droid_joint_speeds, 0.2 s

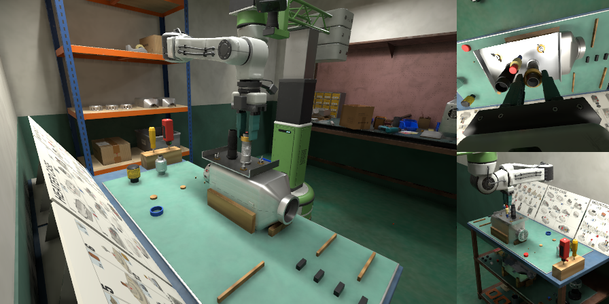R joints 10 88 -97 101 -94 83 -88, 664 301 259, 0 0 -100, 0 100 0, 36. Torso joints 502. Base. Camera 1141 735 407, -65 -70 -30, -74 67 2

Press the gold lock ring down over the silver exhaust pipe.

[0.00, -0.04, -0.04, -0.02, -0.05, -0.04, -0.01, 0.68, -0.001, 0.000, 0.000, 0.00]
